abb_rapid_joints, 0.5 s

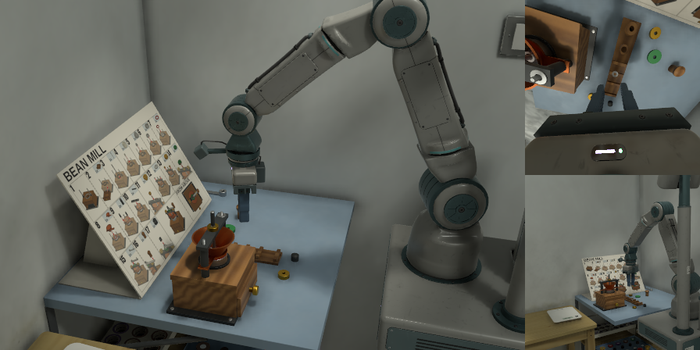R joints -15 17 -10 116 5 47 -18, 484 46 120, 0 1 -100, 35 -94 -1, 30. Torso joints 431. Camera 169 1090 767, 23 -86 -46, -97 -26 1
MoveAbsJ [-14.7,16.9,-10.1,116.4,4.5,47.0,-18.3], vmax, fine, tool0;
g_MoveTo 29.7;
Set_torso [431.2];

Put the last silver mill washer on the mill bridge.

MoveAbsJ [-12.6,24.5,-8.8,120.6,6.5,34.8,-20.8], vmax, fine, tool0;
g_MoveTo 32.7;
